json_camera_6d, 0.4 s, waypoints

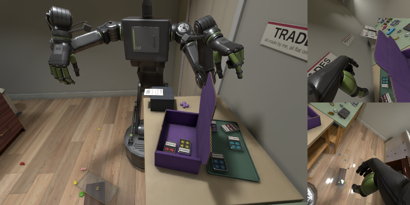R -336 -105 626, 3 67 75, -13 74 -66, 36, tips 15 21 124, 21 72 125, 4 72 125, -12 73 122, -28 75 109. L 271 -98 532, 29 93 24, -28 -16 95, 50, tips 15 -3 124, 15 -91 126, 6 -44 74, -10 -40 66, -22 -39 59. Base. Camera 481, 0 -83 -56
{"right": {"position": [-0.336, -0.105, 0.626], "rotation": [0.991, 0.073, -0.108, -0.126, 0.743, -0.657], "gripper": 0.036, "thumb": [0.015, 0.021, 0.124], "index": [0.021, 0.072, 0.125], "middle": [0.004, 0.072, 0.125], "ring": [-0.012, 0.073, 0.122], "little": [-0.028, 0.075, 0.109]}, "left": {"position": [0.271, -0.098, 0.532], "rotation": [-0.915, 0.344, -0.208, -0.276, -0.160, 0.948], "gripper": 0.050, "thumb": [0.015, -0.003, 0.124], "index": [0.015, -0.091, 0.126], "middle": [0.006, -0.044, 0.074], "ring": [-0.010, -0.040, 0.066], "little": [-0.022, -0.039, 0.059]}, "base": [0.000, 0.000, 0.000]}

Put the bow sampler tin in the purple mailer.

{"right": {"position": [-0.336, -0.105, 0.626], "rotation": [0.991, 0.073, -0.109, -0.126, 0.743, -0.657], "gripper": 0.036, "thumb": [0.015, 0.021, 0.125], "index": [0.021, 0.072, 0.125], "middle": [0.004, 0.073, 0.126], "ring": [-0.012, 0.072, 0.122], "little": [-0.027, 0.075, 0.109]}, "left": {"position": [0.332, 0.018, 0.603], "rotation": [-0.897, 0.268, -0.352, -0.438, -0.428, 0.791], "gripper": 0.050, "thumb": [0.015, -0.003, 0.124], "index": [0.015, -0.091, 0.126], "middle": [0.006, -0.044, 0.074], "ring": [-0.010, -0.040, 0.066], "little": [-0.021, -0.040, 0.060]}, "base": [0.000, 0.000, 0.000]}
